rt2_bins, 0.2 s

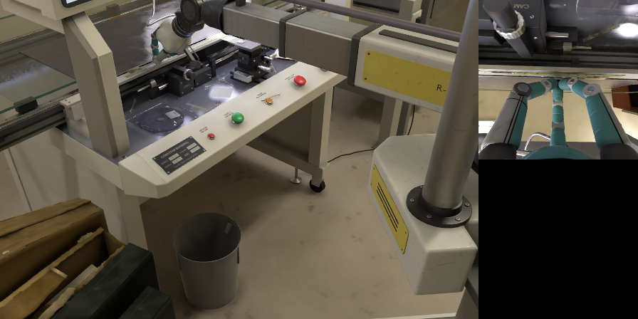R 703 638 908, 52 52 -68, -40 85 35, 2, tips 0 -10 146, 7 5 145, -6 3 144. Camera -555 480 1432, 82 -4 -58, -6 -100 -3

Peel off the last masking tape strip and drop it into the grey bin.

0 128 128 128 130 126 128 255 128 127 128 129 128 128 128 128 128
